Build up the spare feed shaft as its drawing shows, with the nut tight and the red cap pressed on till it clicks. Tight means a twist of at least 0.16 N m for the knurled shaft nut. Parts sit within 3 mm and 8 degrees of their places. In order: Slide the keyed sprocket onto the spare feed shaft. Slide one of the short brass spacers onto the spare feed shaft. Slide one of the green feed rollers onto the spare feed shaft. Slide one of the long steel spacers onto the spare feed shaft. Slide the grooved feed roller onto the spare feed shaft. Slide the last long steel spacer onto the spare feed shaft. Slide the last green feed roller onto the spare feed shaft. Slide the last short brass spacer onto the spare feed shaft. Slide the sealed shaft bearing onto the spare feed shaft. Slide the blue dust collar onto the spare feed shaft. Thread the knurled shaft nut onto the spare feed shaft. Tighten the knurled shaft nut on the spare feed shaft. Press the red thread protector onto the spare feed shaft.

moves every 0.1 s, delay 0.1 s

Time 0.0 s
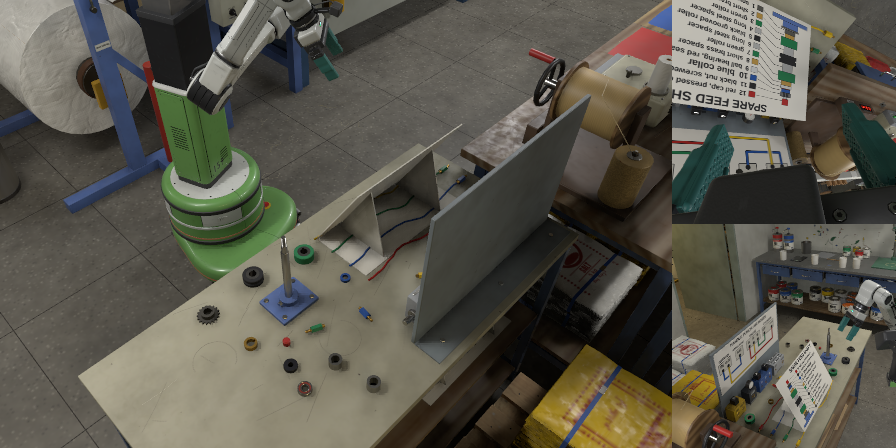C546 R500690585550586505509489599094e418707581

hold
R500499500507512501500e482484506
R500499500517530501500e455456519
R499500500524543502500e449449524
R499500500527547502500e466462519
R500500500528548502500
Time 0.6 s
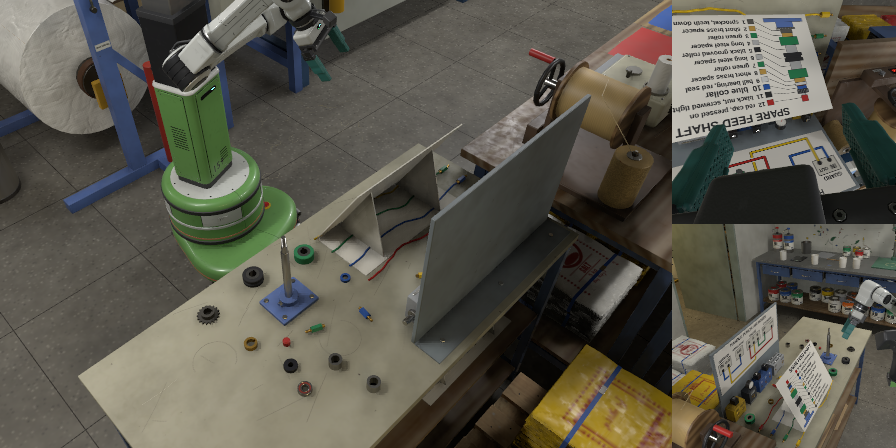C546 R500690585550587504557464574094e402691589

R500499500528548502500e485477511
R500500500527547502500
R500500500527547502500e485475513
R500500500527547502500
R499499500527547502500e488473514
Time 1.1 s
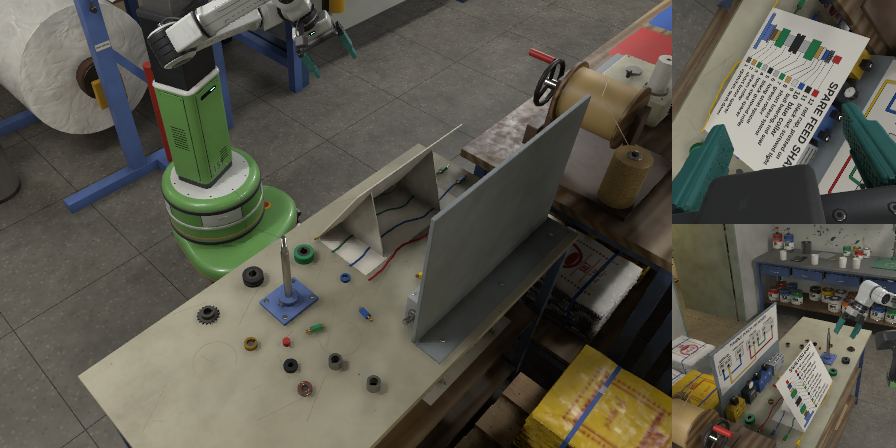C546 R500690585550586505586451485094e395678594

R500499501527547502500
R500499501527547502500e491469515
R500500500527547502500
R499500500528547502500e493468517
R500500500528547502500
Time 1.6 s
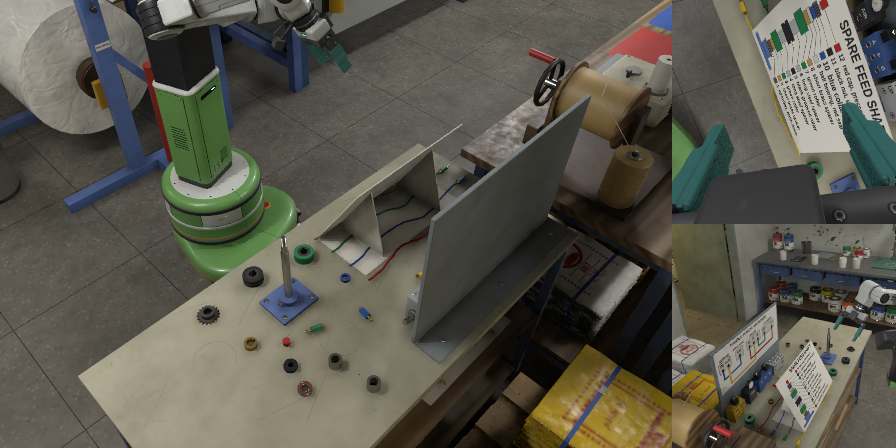C546 R500690585550586505539482410094e390663602

R500499500527547503462e497463518
R496505495520538502500
R490512487509524500500
R483521477502515499500
R478527469498514499500e487512516
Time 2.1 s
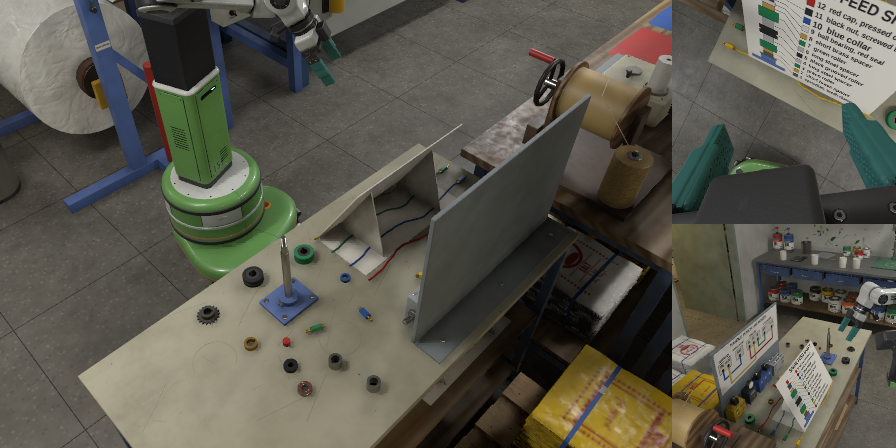C546 R496695580551586500483510402088e387656610

R474532465497516500500e487513517
R472534463497517500500e488514516
R472534462497518499500e489515515
R472534462497518499500e492516511
R471534462497518500500e492522508
